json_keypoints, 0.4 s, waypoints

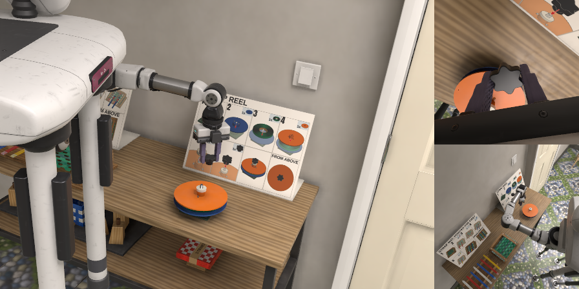R 566 -405 124, 0 -1 -100, 45 -89 1, 39. Base. Camera -842 -458 872, 90 2 -44, 7 -99 9
{"arm": {"points": [565.5, -403.8, 243.6, 552.3, -379.0, 123.3, 578.7, -431.8, 124.0]}, "base": [0.0, 0.0, 0.000]}

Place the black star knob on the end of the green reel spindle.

{"arm": {"points": [543.8, -402.5, 247.4, 522.2, -393.8, 127.3, 564.7, -413.5, 127.4]}}
